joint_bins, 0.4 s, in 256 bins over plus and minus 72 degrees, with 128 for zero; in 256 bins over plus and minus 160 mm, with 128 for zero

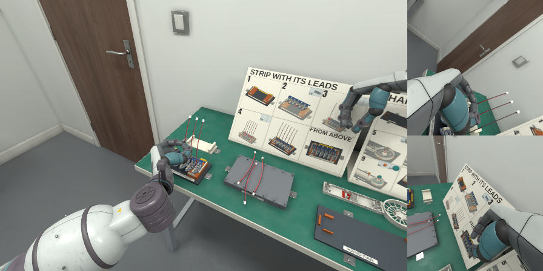R joints 91 60 -40 93 84 -84 13, 764 -381 197, -24 20 -95, 94 31 -17, 15, tips 21 40 153, 30 75 154, 6 75 154. L joints 55 42 -48 127 -26 -67 160, 734 118 102, 82 -56 -12, -55 -83 11, 0, tips 24 -48 133, 27 -68 135, 9 -55 86. Torso joints 365. Base. Camera 243 8 527, 79 8 -61, 10 -100 0

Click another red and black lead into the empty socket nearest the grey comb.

128 128 128 128 128 128 128 30 128 128 128 128 128 128 128 128 128 129 136 132 128 143 145 113 7 128 130 128 128 126 128 128 128 131 128 128 128 128
